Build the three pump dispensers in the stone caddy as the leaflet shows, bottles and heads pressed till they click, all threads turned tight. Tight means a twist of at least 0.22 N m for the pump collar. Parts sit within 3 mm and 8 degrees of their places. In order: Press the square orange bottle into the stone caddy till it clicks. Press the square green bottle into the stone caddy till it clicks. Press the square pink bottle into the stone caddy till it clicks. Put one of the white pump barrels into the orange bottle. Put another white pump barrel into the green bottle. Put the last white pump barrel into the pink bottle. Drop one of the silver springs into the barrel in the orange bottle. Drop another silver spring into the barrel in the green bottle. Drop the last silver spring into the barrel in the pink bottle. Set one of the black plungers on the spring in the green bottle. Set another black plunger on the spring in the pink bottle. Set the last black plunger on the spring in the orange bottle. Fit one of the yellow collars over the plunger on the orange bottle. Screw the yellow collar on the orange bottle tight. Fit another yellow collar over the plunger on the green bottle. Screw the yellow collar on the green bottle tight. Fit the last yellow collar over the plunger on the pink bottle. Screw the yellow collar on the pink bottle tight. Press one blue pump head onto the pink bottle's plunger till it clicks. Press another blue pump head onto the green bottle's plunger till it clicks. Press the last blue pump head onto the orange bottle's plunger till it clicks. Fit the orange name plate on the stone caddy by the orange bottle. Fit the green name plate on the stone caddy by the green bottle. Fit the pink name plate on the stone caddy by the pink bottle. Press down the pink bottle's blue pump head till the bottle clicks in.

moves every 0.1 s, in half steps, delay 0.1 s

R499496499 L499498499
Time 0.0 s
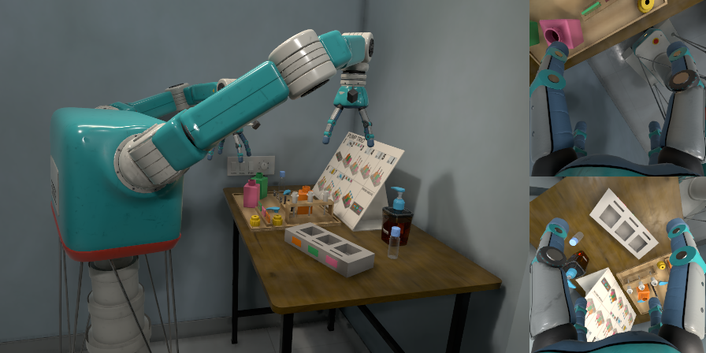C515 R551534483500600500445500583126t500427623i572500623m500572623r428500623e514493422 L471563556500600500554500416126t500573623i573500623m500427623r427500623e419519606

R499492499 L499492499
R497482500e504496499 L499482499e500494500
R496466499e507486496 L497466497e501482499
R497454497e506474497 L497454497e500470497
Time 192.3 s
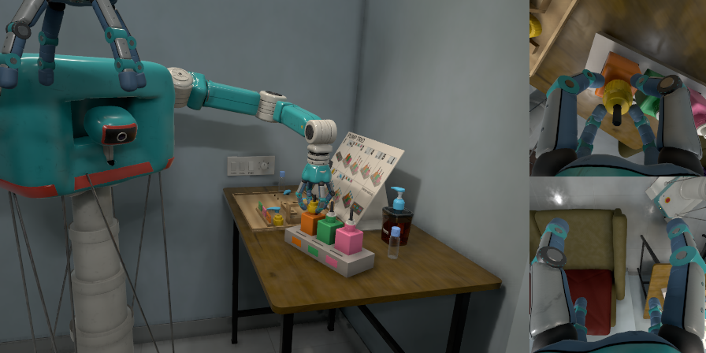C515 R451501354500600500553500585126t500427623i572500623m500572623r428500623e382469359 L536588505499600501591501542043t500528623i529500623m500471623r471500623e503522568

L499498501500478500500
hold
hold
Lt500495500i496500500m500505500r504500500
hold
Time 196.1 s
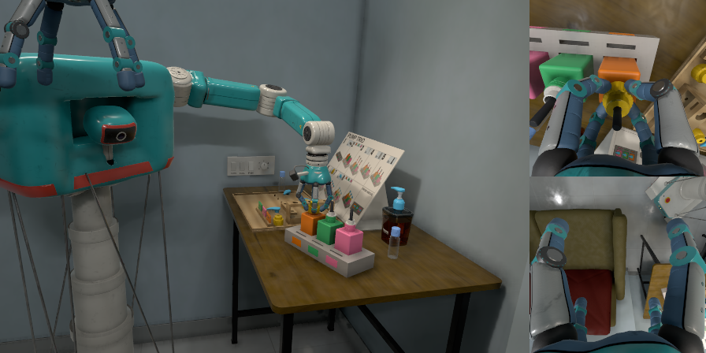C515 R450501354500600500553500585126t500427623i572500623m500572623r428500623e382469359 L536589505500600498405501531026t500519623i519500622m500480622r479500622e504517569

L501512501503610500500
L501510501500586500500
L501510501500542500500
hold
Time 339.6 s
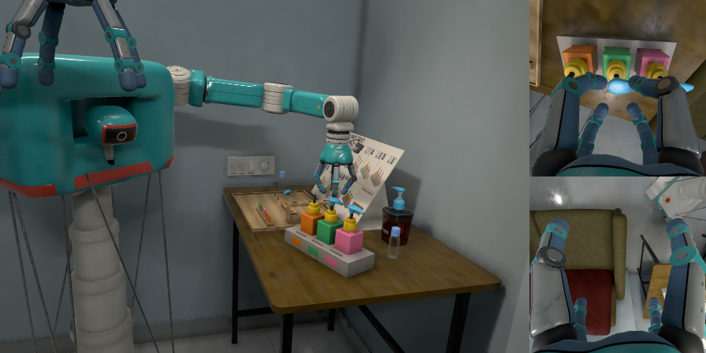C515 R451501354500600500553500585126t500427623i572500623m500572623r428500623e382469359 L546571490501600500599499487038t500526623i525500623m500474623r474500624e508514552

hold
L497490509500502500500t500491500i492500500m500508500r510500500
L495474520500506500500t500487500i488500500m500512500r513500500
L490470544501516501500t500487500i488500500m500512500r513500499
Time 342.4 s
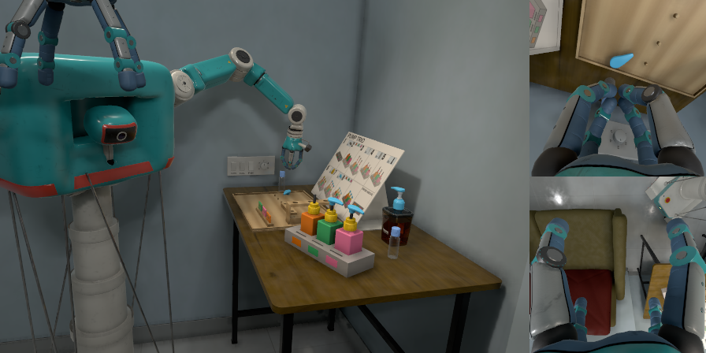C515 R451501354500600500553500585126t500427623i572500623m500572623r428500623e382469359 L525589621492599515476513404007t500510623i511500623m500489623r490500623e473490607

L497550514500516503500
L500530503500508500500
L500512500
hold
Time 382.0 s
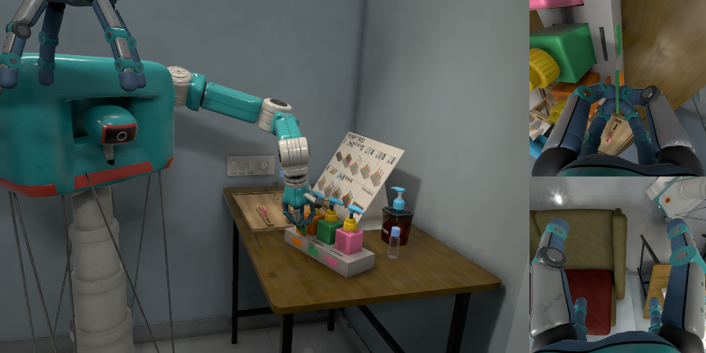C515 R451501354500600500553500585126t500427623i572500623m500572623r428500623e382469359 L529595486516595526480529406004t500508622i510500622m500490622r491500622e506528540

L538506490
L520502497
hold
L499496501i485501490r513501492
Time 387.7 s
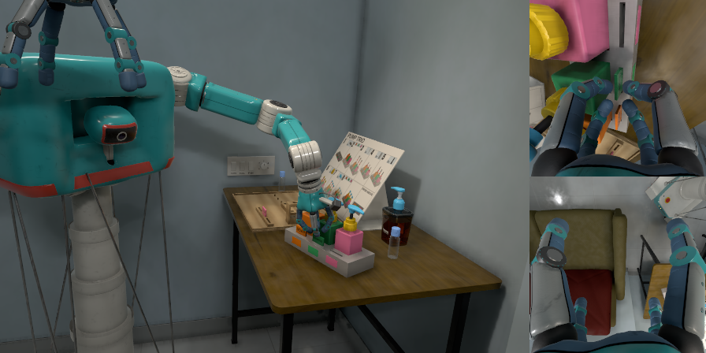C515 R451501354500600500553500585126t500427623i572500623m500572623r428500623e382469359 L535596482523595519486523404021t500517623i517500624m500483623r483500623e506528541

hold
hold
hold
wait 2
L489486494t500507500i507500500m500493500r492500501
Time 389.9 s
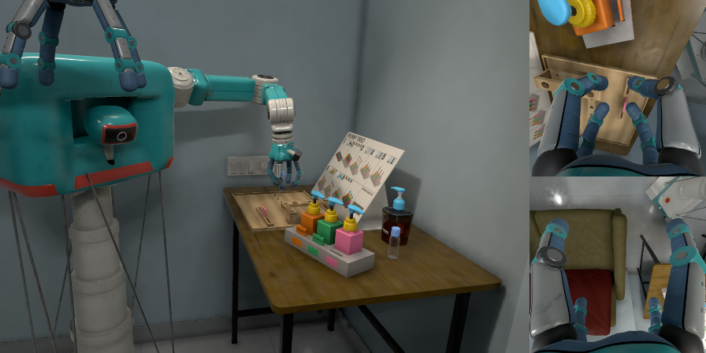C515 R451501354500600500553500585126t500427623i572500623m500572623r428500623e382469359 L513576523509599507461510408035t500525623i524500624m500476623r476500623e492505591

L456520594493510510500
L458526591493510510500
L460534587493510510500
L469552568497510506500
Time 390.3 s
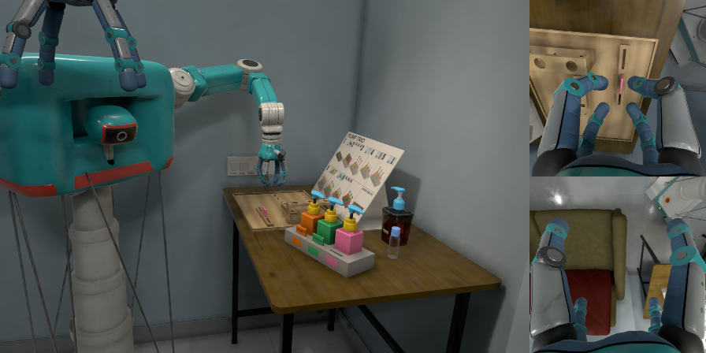C515 R451501354500600500553500585126t500427623i572500623m500572623r428500623e382469359 L503582543502600502454502411035t500525623i524500624m500476623r476500623e478492603

L482566544499510501500
L493560521
L497544506500504500500
L499522501
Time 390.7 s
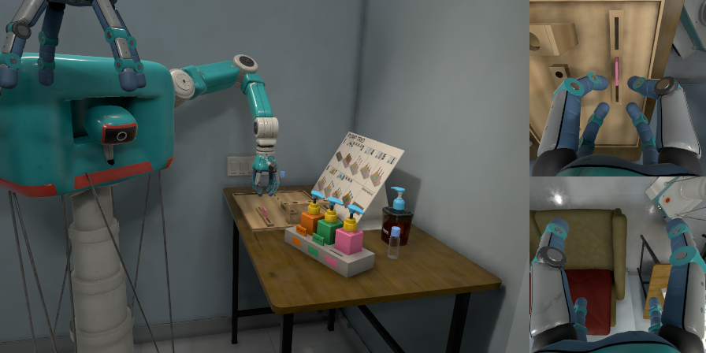C515 R451501354500600500553500585126t500427623i572500623m500572623r428500623e382469359 L500595552500600500449500414035t500524623i524500624m500476623r476500623e478496604

L499506501500500500500
hold
hold
L501512499500498500500t500495500i495500500m500504500r504500500
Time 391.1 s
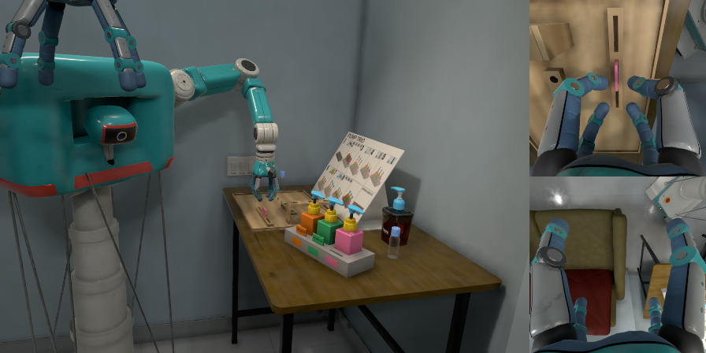C515 R451501354500600500553500585126t500427623i572500623m500572623r428500623e382469359 L500597552500600500448500415035t500525623i524500624m500476623r476500623e478497604

L503528497t500488500i487500500m500512500r512500500
L503536500500498500500t500488500i487500500m500512500r512500500
L503538500t500493500i493500499m500511500r511500500
L500532500500498500500t500495500i494500499
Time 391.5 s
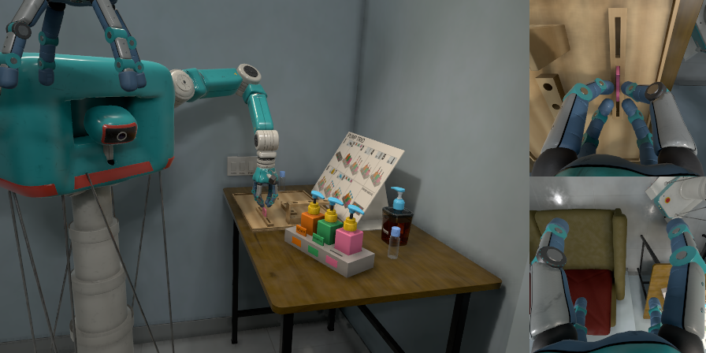C515 R451501354500600500553500585126t500427623i572500623m500572623r428500623e382469359 L500604551500600500449500414013t500513623i513500624m500487624r487500624e480504603

L499522501t500496499i494500498m500505498r504500498
L499510501t500493496i488500494m500509494r509500494
Lt500489493i483500490m500515490r515500490
Li483500490m500515491r515500491
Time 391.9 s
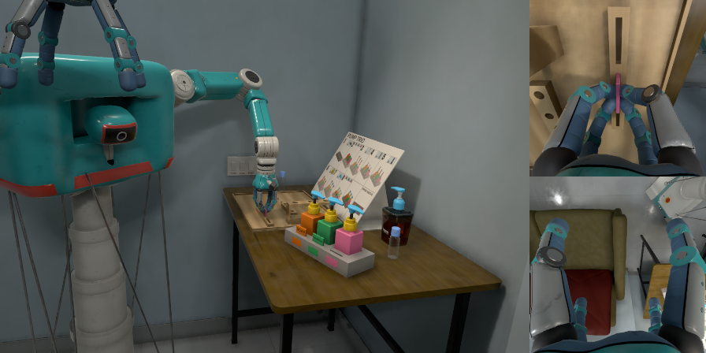C515 R451501354500600500553500585126t500427623i572500623m500572623r428500623e382469359 L500608551500600500450500414005t500510622i509500622m500491622r491500622e481506603

Lt500490494
hold
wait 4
L500478500
L500456497
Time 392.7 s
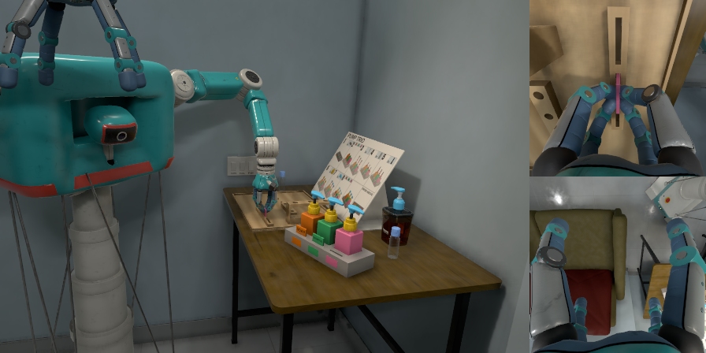C515 R451501354500600500553500585126t500427623i572500623m500572623r428500623e382469359 L500607551500600500450500413005t500509622i509500622m500491622r491500621e480505603

L503440483501496499500
L507436462504492496500
L516450435508492494500
L523474411513492493500e559558446
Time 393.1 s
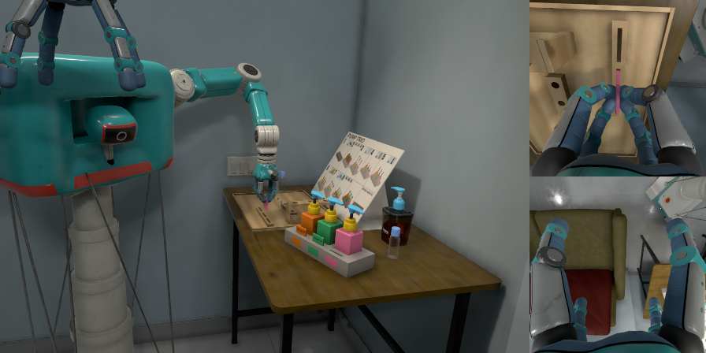C515 R451501354500600500553500585126t500427623i572500623m500572623r428500623e382469359 L502595545502600503453503412005t500509622i509500622m500491622r491500621e483503601

L526490402515490490500
L526496399517492489500
L525498398515492490500
L526498399514492489500i483500489m499513492
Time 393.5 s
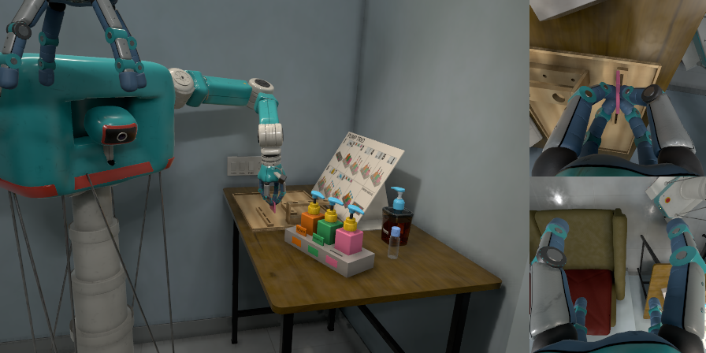C515 R451501354500600500553500585126t500427623i572500623m500572623r428500623e382469359 L508593524509599514460517410005t500509622i509500622m500491622r491500621e497519582

L529498402514492489500
L533498404513490487500
L540498408507490490500
L547498412501492496500m499513492
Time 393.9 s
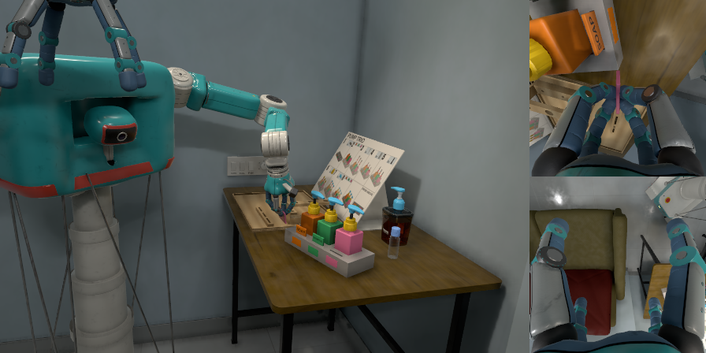C515 R451501354500600500553500585126t500427623i572500623m500572623r428500623e382469359 L515593502516596525468529410005t500509622i508500622m500491621r491500621e505528557

L553498418499492499500m499513492
L556498417497492497500t500490494m499513492
L560498419497490494500m499513492
L564500423499490496500m498513493r513500493
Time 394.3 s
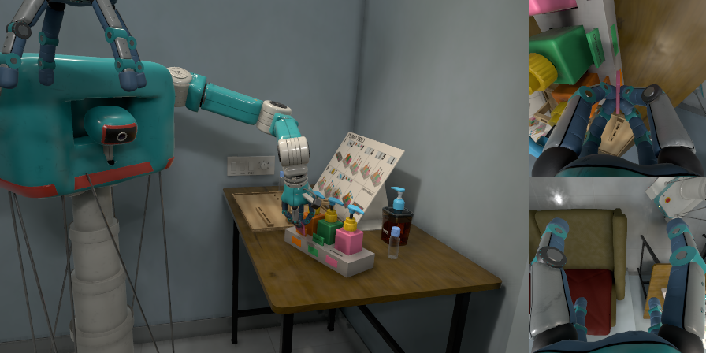C515 R451501354500600500553500585126t500427623i572500623m500572623r428500623e382469359 L528594483516595526475529408005t500509622i508500622m500491621r491500621e505529537

L566504436497492497500m498513493
L566506450497492497500m498513493
L555506473m498513492
L540506488497498497500m498513492
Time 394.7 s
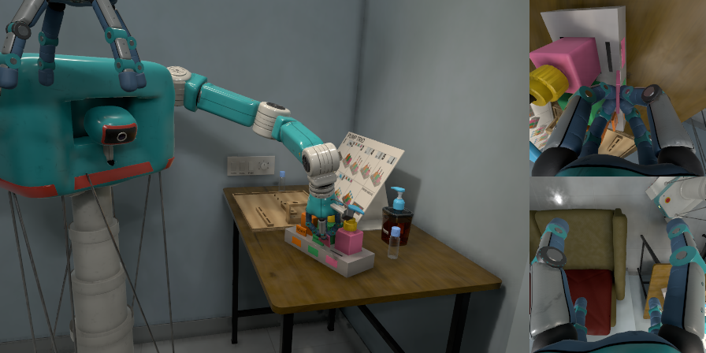C515 R451501354500600500553500585126t500427623i572500623m500572623r428500623e382469359 L542595469515595526481529406005t500509622i508500622m500491622r491500622e502528518

L521502498m498513492
Lm498513493
Lm498513493
L499498501m498513493
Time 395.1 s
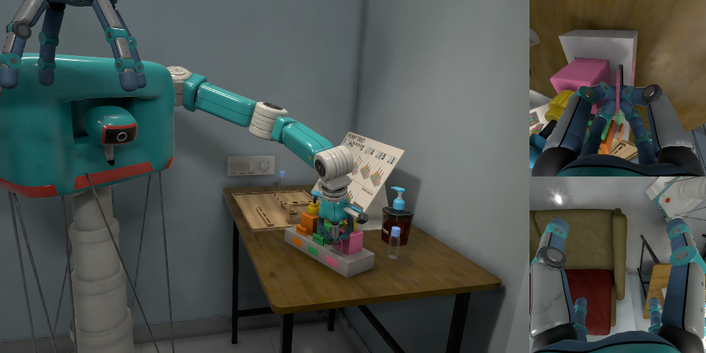C515 R451501354500600500553500585126t500427623i572500623m500572623r428500623e382469359 L546596469516595525482528406005t500509622i508500622m500491622r491500622e501528516

Lm498513493
L499496501m498513492
L497482500m498513492
L494468497t499490494m498513493
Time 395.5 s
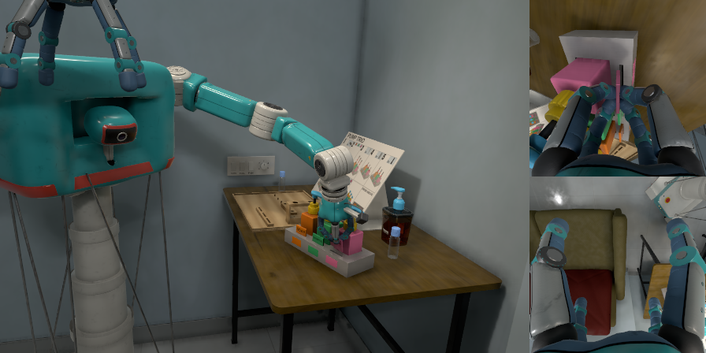C515 R451501354500600500553500585126t500427623i572500623m500572623r428500623e382469359 L546595469516595525482528406004t500509622i508500622m500491622r491500622e501528517

L484470490t499490494m498512493
L473478485t499490494m498512493
L469486480t499490494m497513493
L467490479t499490494i482500489m497513493
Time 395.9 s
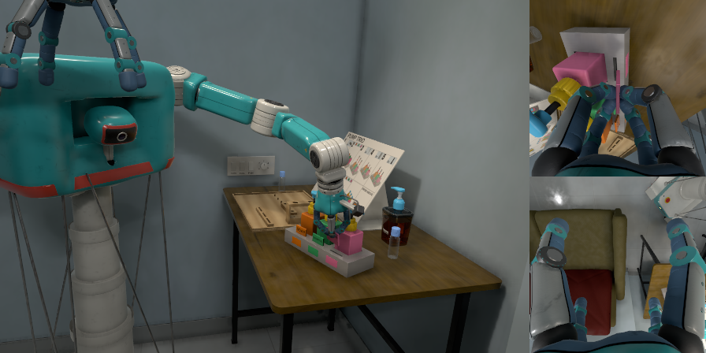C515 R451501354500600500553500585126t500427623i572500623m500572623r428500623e382469359 L541591465516595525482528406004t500509622i508500622m500491622r491500622e502526517

L469492480496500504500t499490494m497513493
L470492482489500509500t499490494m497513492
L473494485479500513500t499490494m497513492
L476494485473500516500t499490494m497513492
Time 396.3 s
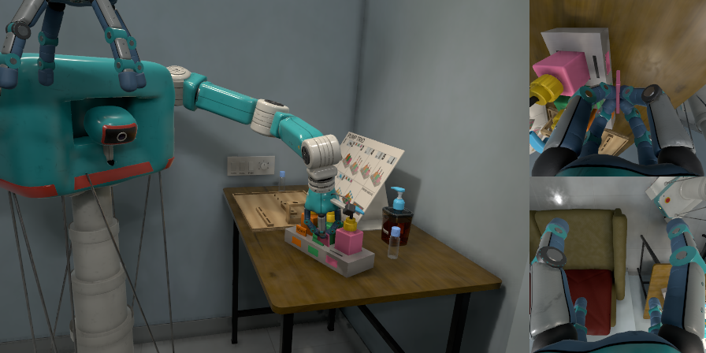C515 R451501354500600500553500585126t500427623i572500623m500572623r428500623e382469359 L535589461511598516481518404004t500509622i508500622m500491622r491500622e503526519

L477494489475500517500t499489494m497512493
L480492489476500516500t499489494m497512493
L487494493485500510500t499489494m497512493
Lm497512492
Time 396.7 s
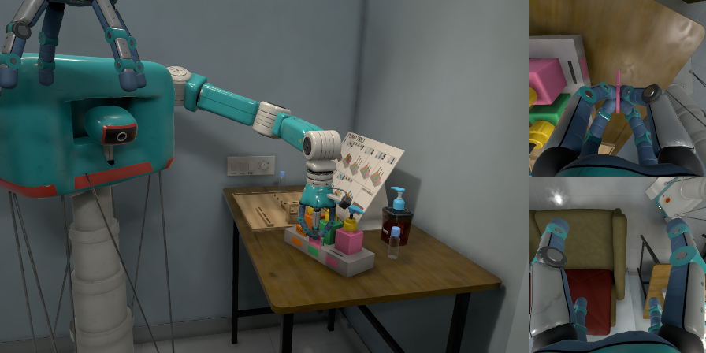C515 R451501354500600500553500585126t500427623i572500623m500572623r428500623e382469359 L531589458500600500480500402004t500509622i508500622m500491622r491500622e504528525

Lt499489493m497513492
Lt499489493m497513492
L499494501t499489494m497512493
L499476501t499490494m497512493
L497452503499502499500t499490494m497512493
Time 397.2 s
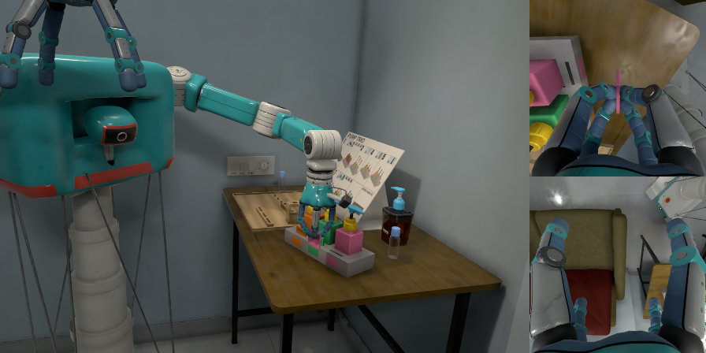C515 R451501354500600500553500585126t500427623i572500623m500572623r428500623e382469359 L531588458499600500480500402004t500509622i508500622m500491622r491500622e504528525

L494430514500504500500t499489494m497512493
L492422531500506500500t499489493i482500488m497512493
L486442562500506500500t499489493m497512493e512484571
L481468591500506500500t499489493m497512493e508498595
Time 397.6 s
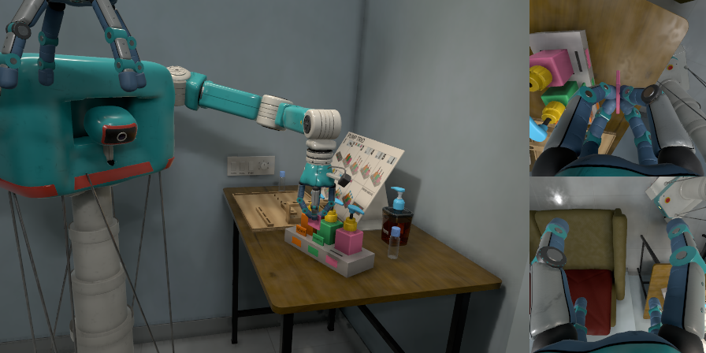C515 R451501354500600500553500585126t500427623i572500623m500572623r428500623e382469359 L529574463500600500476500403004t500509622i508500622m500491622r491500622e507522535

L478488605500506500500t499489494m497512493
L475494605501508501500t499489494m497512493
L477496603501508501500t499489493m497512493
L477498603500506500500t499489493m497512493
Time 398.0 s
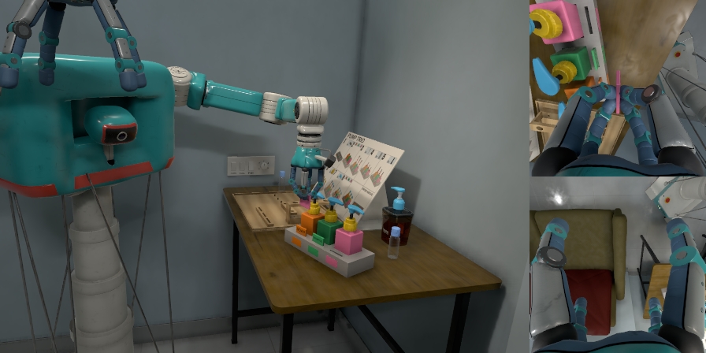C515 R451501354500600500553500585126t500427623i572500623m500572623r428500623e382469359 L525571485500600500471500404004t500509622i508500622m500491622r491500622e506521559

L478498602500506500500t499489493m496512493
L478498605501506501500t499489493m496512493
L477498603501506501500t499489493m496512493
L477498603500508500500t499489493m496512493
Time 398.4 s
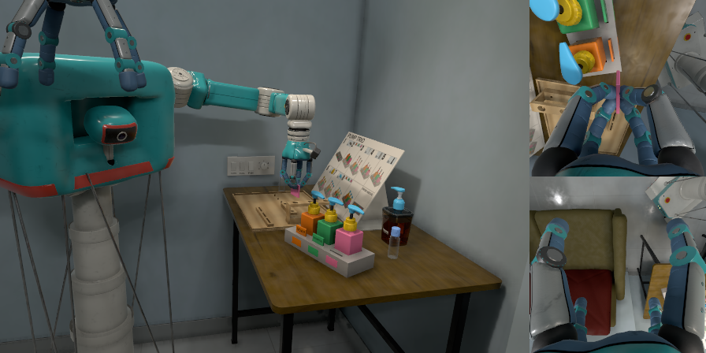C515 R451501354500600500553500585126t500427623i572500623m500572623r428500623e382469359 L521572508500600500467500406004t500509622i508500622m500491622r491500622e498515581

L478496602500508500500t499489493m496512493
L477496603500506500500t499489493m496512493
L477498603500506500500t499489493m496512493
L478498605500506500500t499489494m496512493
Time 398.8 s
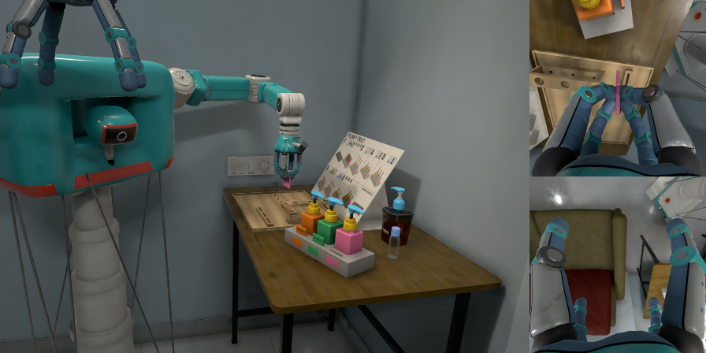C515 R451501354500600500553500585126t500427623i572500623m500572623r428500623e382469359 L516572531500600500462500408004t500509622i508500622m500491622r491500622e485502599

L480496603500506500500t499489494m496512493
L480496601500506500500t499489494m496512493
L480498603501506501500t499489493m496512493
L480502603501506501500t499489493m496512493
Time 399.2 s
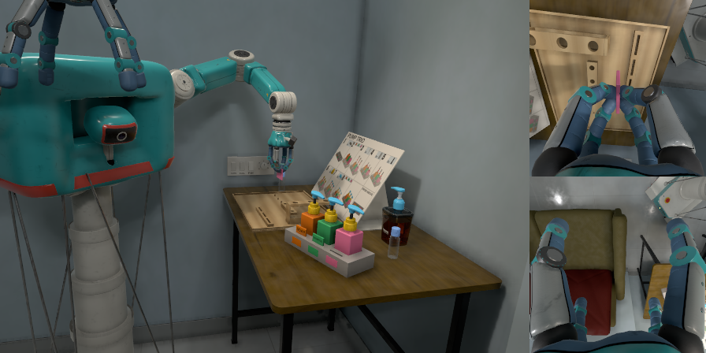C515 R451501354500600500553500585126t500427623i572500623m500572623r428500623e382469359 L511572554500600500457500410004t500509622i508500622m500491622r491500622e470481605

L481516599500506500500t499489493m496512493
L484536588500506500500t499489493m496512493r514500492
L489566554501508499500t499489493m496512493
L495592523501508499500t499489493m496512493
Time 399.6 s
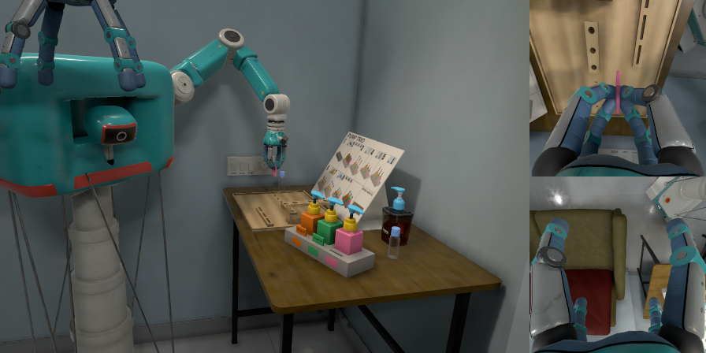C515 R451501354500600500553500585126t500427623i572500623m500572623r428500623e382469359 L507578574500600500453500412004t500509622i508500622m500491622r491500622e466474604

L500598506500506500500t499489493m496512493
L501588501500506500500t499489493m496512493
L500566500t499489493m496512493
L497544500t499489494m496512493
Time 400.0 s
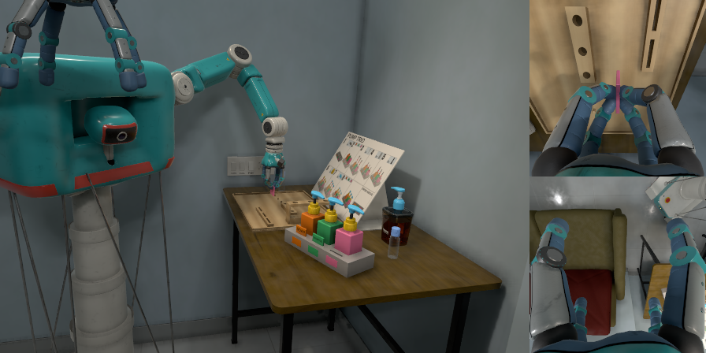C515 R451501354500600500553500585126t500427623i572500623m500572623r428500623e382469359 L507598575500600500448500414004t500509622i508500622m500491622r491500622e472490607

L500520500t499489494m496512493
L500506500t499489493m496512493
Lt499489493m496512493
Lt499489493m496512493
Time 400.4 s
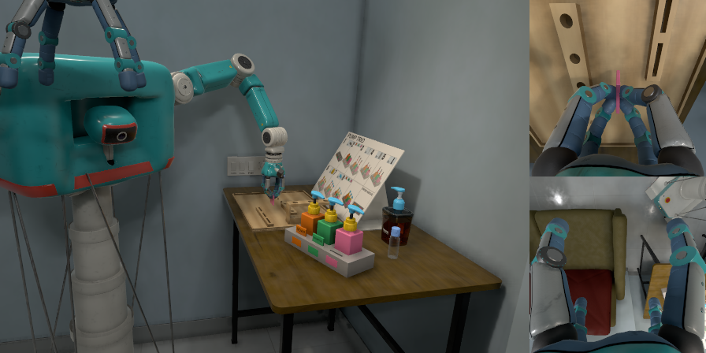C515 R451501354500600500553500585126t500427623i572500623m500572623r428500623e382469359 L507603575500600500449500414004t500509622i508500622m500491622r491500622e473493607

Lt499489493m496512493
L499502501t499489493m495512493r514499492
L499510501t499489494m495512494r514499492
L499514501t499489494m495512494r514499492
